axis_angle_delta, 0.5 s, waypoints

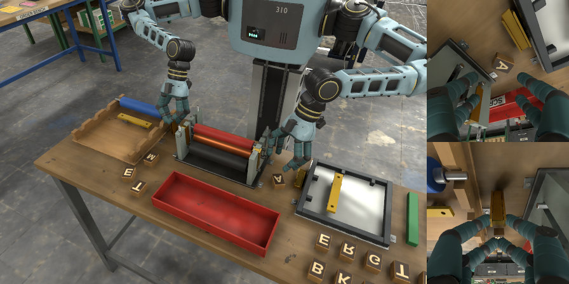R 440 -195 899, 44 1 -90, -2 100 0, 15, tips 19 -15 130, 19 16 131, -19 6 127, -19 -6 127. L 459 186 913, 30 -19 -93, 55 83 1, 53, tips 19 34 131, 19 -35 131, -19 -35 131, -19 35 131. Base. Camera 1025 273 1469, -65 -35 -67, -46 89 -1

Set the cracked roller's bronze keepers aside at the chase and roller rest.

right position: 0.0 0.0 0.1; rotation: -0.82 0.00 0.57 0.2; gripper: 0.1; thumb: 0.0 1.5 -0.6; index: 0.0 -2.4 -1.1; middle: 0.0 -1.2 -0.6; ring: 0.0 1.2 -0.7
left position: 2.0 -0.4 -3.6; rotation: -0.08 -0.05 -1.00 24.4; gripper: 5.3; thumb: 0.0 0.0 0.0; index: 0.0 0.0 0.0; middle: 0.0 0.0 0.0; ring: 0.0 0.0 0.0
base: 0.0 0.0 0.0
